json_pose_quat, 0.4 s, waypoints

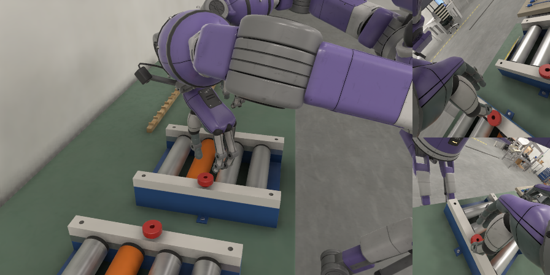R 461 -152 968, 0 0 -100, -57 82 0, 40, tips 15 19 124, 24 74 125, 6 74 125, -10 40 66. L 463 138 968, 1 0 -100, 84 -54 1, 39, tips 15 -20 125, 24 -74 125, 6 -74 125, -10 -40 66. Base. Camera 357 684 1345, 17 -84 -51, -98 -21 1
{"right": {"position": [0.461, -0.152, 0.968], "rotation": [0.001, -0.298, 0.955, 0.000], "gripper": 0.040, "thumb": [0.015, 0.019, 0.124], "index": [0.024, 0.074, 0.125], "middle": [0.006, 0.074, 0.125], "ring": [-0.010, 0.040, 0.066]}, "left": {"position": [0.463, 0.138, 0.968], "rotation": [0.003, 0.877, 0.480, 0.002], "gripper": 0.039, "thumb": [0.015, -0.020, 0.125], "index": [0.024, -0.074, 0.125], "middle": [0.006, -0.074, 0.125], "ring": [-0.010, -0.040, 0.066]}, "base": [0.000, 0.000, 0.000]}

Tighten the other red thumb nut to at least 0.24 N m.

{"right": {"position": [0.444, -0.190, 1.002], "rotation": [-0.001, -0.299, 0.954, 0.000], "thumb": [0.014, 0.019, 0.124], "middle": [0.007, 0.075, 0.125], "ring": [-0.010, 0.041, 0.065]}, "left": {"position": [0.447, 0.177, 1.002], "rotation": [0.000, 0.877, 0.481, 0.000], "gripper": 0.040, "thumb": [0.016, -0.020, 0.125], "ring": [-0.010, -0.041, 0.065]}}
